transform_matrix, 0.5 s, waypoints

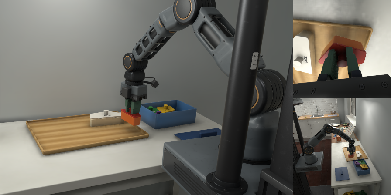R 560 129 97, 0 0 -100, -93 -37 0, 20. Base. Camera -546 606 493, 87 -42 -28, -42 -91 7
matrix: 0.370 -0.929 0.003 0.560 -0.929 -0.370 0.000 0.129 0.001 -0.003 -1.000 0.097; gripper: 0.020
base: 0.000 0.000 0.000

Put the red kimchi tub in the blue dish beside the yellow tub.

matrix: -0.156 -0.988 -0.004 0.578 -0.988 0.156 0.000 0.085 0.000 0.004 -1.000 0.140; gripper: 0.014
